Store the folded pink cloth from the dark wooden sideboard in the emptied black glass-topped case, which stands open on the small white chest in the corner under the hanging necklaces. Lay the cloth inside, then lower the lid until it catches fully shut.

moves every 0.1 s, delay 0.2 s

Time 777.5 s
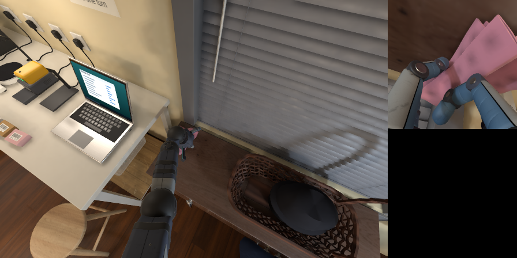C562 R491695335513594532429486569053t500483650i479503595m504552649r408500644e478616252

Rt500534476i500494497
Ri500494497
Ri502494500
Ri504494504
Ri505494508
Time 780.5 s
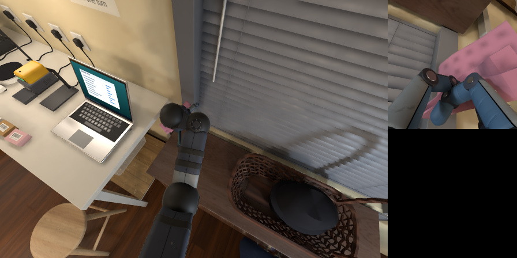C562 R488646338503587549427468561018t500516623i479501592m497550650r408500644e493608256

hold
hold
hold
R503498501501500499500
R509493504503501497500
R516487507505503494500
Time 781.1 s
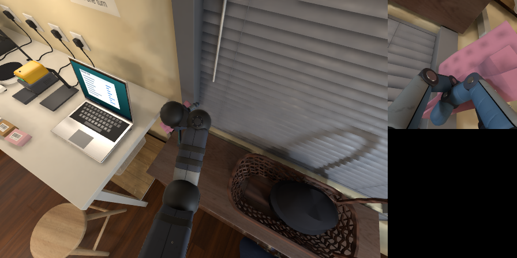C562 R488646338503587549427468561018t500516623i479501592m497550650r408500644e493607257

R520483506505504493500
R519483502504503493500
R514488500503502495500e498510493
R506494499
R501498498
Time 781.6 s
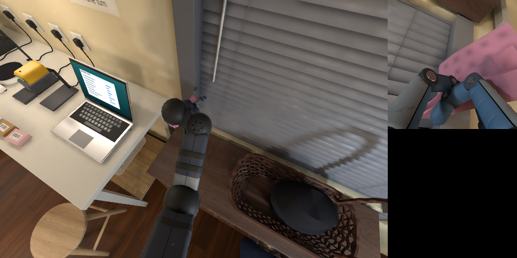C562 R497638341515582555427471562018t500516623i479501592m497550650r408500644e493611254

R501499499501500499500
R500500499
hold
R501498500
R507494499501502498500e499504496
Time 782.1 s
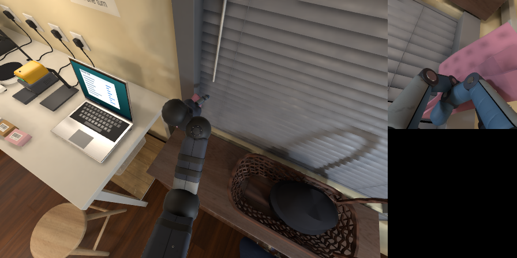C562 R498637341516582556427472562018t500516623i479501592m497550650r408500644e493612253

R514488496502503497500e498510493
R516486491502502496500
R515487488501502496500
R510491489
R505495494500501499500
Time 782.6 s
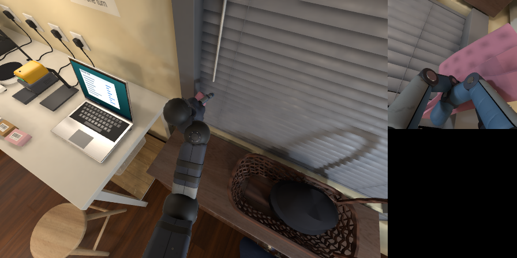C562 R504632338522579557428474564018t500516623i479501592m497550650r408500644e492616250

hold
hold
hold
hold
R501498498
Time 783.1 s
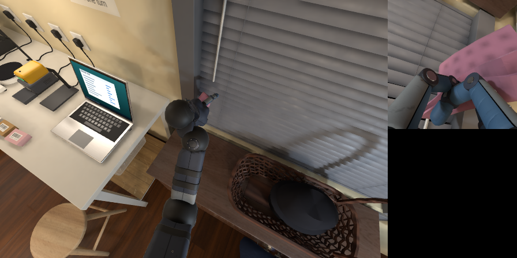C562 R506630336523579557428475565018t500516623i479501592m497550650r408500644e492617249

R504496494500501499500
R507493488
R509491482500500500500
R508491476500499501500
R505492473500498502500
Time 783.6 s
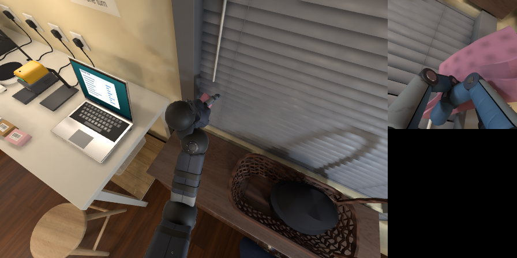C562 R509628332524579556429475565018t500516623i479501592m497550650r408500644e492620246

R501493473500497503500
R497494475501496504500
R496496481501496503500
R497498488500497502500
hold
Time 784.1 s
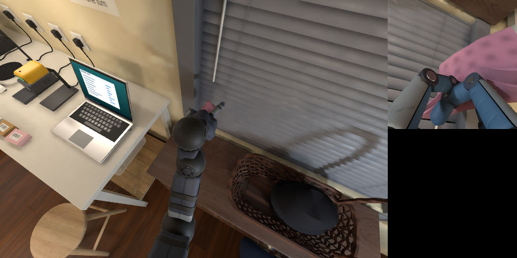C562 R509624318516579559426470561018t500516623i479501592m497550650r408500644e490626240

hold
R500500500500500500500
hold
hold
R500498500
R500494500e500494500
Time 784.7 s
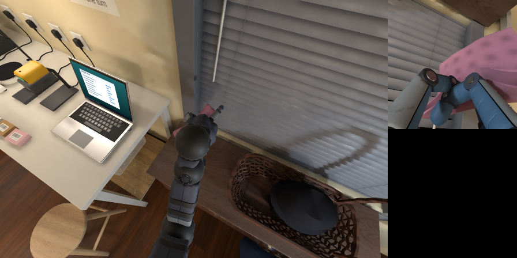C562 R509624316514579559425469559018t500516623i479501592m497550650r408500644e490626239

R500489500e500489499
R500485501e500485499
R500482500e500482500
R500477500e500479502
R500475500e501477503
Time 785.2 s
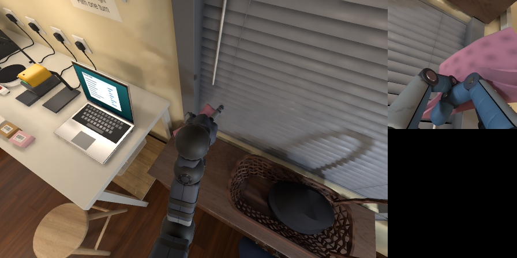C562 R509623316514579559425469559018t500516623i479501592m497550650r408500644e490626239

R500476500e500478502
R500479500e500479500
R500480500e500480499
R500480500e500480500
R500481500e500481500
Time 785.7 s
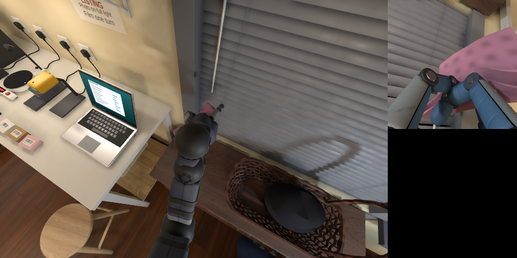C562 R509622316514579559425469559018t500516623i479501592m497550650r408500644e491626240

R500480500e500481500
R500480500e500480500
R500479500e500480500
R500481500e500480499
R500480500e500480499
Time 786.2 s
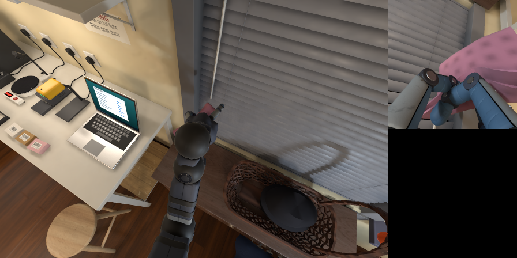C562 R509622316514579559425469559018t500516623i479501592m497550650r408500644e491625240

R500481500e500480499
R500480500e500480500
R499479500e500480500
R500479500e500480500
R500480500e500480500
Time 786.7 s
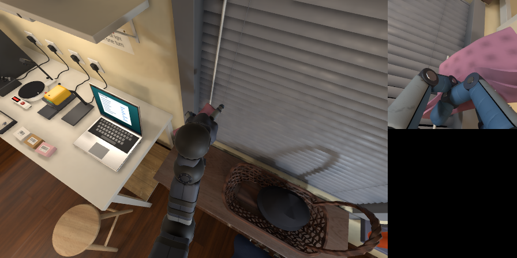C562 R509622316514579559425469559018t500516623i479501592m497550650r408500644e490626240

R500480500e500480500
R500480500e500480500
R500481500e500481499
R500481500e500480499
R500480500e500480499
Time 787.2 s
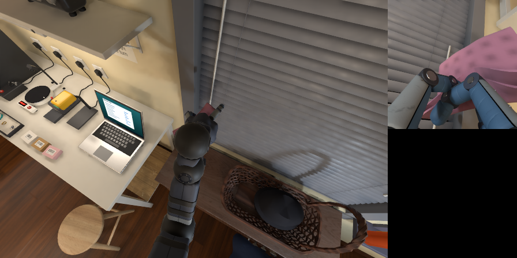C562 R509622316514579559425469559018t500516623i479501592m497550650r408500644e490626240

R500482500e499481498
R500487500e499484497
R500492500e499490498
R500496500
hold
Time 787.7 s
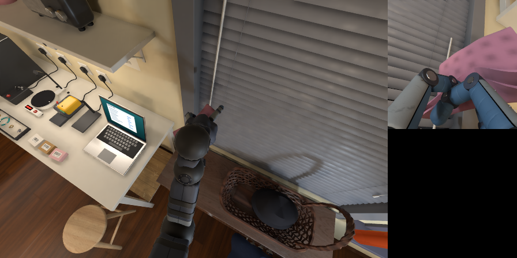C562 R509624316514579559425469559018t500516623i479501592m497550650r408500644e490627239

hold
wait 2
B499498500
B499494499
B498490498
B498485498
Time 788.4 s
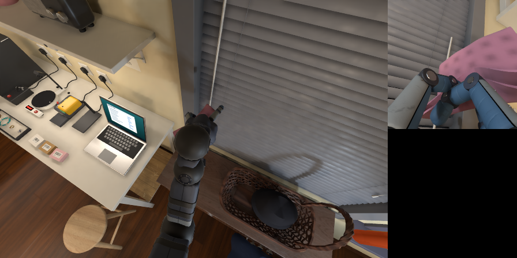C562 R509624316514579559425469559018t500516623i479501592m497550650r408500644e491626239

B497481498
B496477497
B495473496
R500500500 B495469495
B495465495
